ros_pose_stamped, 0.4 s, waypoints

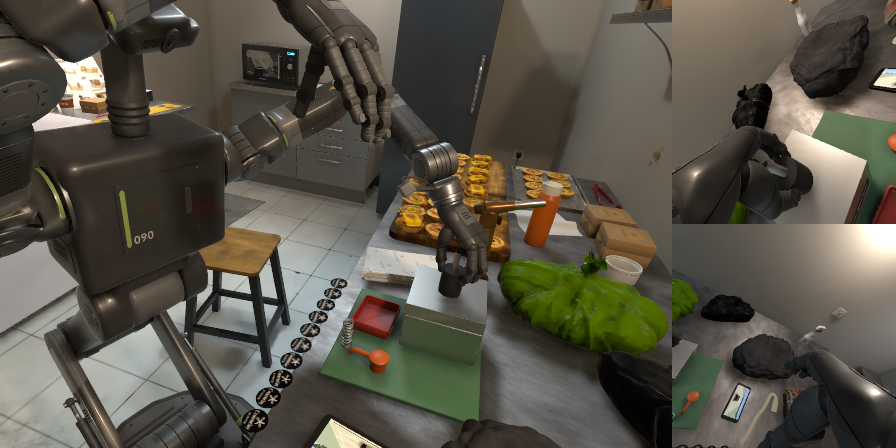R 435 46 501, 0 0 -100, 100 0 0, 96, tips 15 -12 123, 21 106 124, 4 106 125, -13 107 122, -28 104 102. L 513 361 166, 0 -1 -100, -98 20 0, 37, tips 15 -20 124, 24 -72 125, 6 -72 125, -9 -40 59, -21 -41 54. Base. Camera 716 -326 606, -53 71 -46, 78 62 7
right_pose: {position: {x: 0.4349, y: 0.0460, z: 0.5013}, orientation: {x: -0.707, y: -0.707, z: 0.001, w: 0.001}}
right_gripper: {position: 0.0960}
right_thumb: {thumb_x: 0.0149, thumb_y: -0.0121, thumb_z: 0.1231}
right_index: {index_x: 0.0211, index_y: 0.1056, index_z: 0.1242}
right_middle: {middle_x: 0.0039, middle_y: 0.1063, middle_z: 0.1253}
right_ring: {ring_x: -0.0126, ring_y: 0.1067, ring_z: 0.1216}
right_little: {little_x: -0.0282, little_y: 0.1044, little_z: 0.1022}
left_pose: {position: {x: 0.5129, y: 0.3609, z: 0.1658}, orientation: {x: 0.631, y: -0.776, z: 0.002, w: 0.002}}
left_gripper: {position: 0.0369}
left_thumb: {thumb_x: 0.0154, thumb_y: -0.0200, thumb_z: 0.1243}
left_index: {index_x: 0.0237, index_y: -0.0723, index_z: 0.1251}
left_middle: {middle_x: 0.0063, middle_y: -0.0716, middle_z: 0.1251}
left_ring: {ring_x: -0.0095, ring_y: -0.0405, ring_z: 0.0587}
left_little: {little_x: -0.0208, little_y: -0.0405, little_z: 0.0537}
base: {forward: 0.0000, left: 0.0000, turn_left: 0.000}

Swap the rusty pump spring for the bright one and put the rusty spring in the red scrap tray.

right_pose: {position: {x: 0.4349, y: 0.0452, z: 0.5013}, orientation: {x: -0.707, y: -0.707, z: 0.000, w: 0.000}}
left_pose: {position: {x: 0.5122, y: 0.3598, z: 0.1667}, orientation: {x: 0.830, y: -0.559, z: 0.001, w: -0.001}}
left_gripper: {position: 0.0219}
left_thumb: {thumb_x: 0.0195, thumb_y: -0.0554, thumb_z: 0.1122}
left_index: {index_x: 0.0221, index_y: -0.0554, index_z: 0.1208}
left_middle: {middle_x: 0.0052, middle_y: -0.0546, middle_z: 0.1190}
left_ring: {ring_x: -0.0095, ring_y: -0.0413, ring_z: 0.0571}
left_little: {little_x: -0.0211, little_y: -0.0415, little_z: 0.0516}
base: {forward: -0.0001, left: 0.0000, turn_left: 0.000}
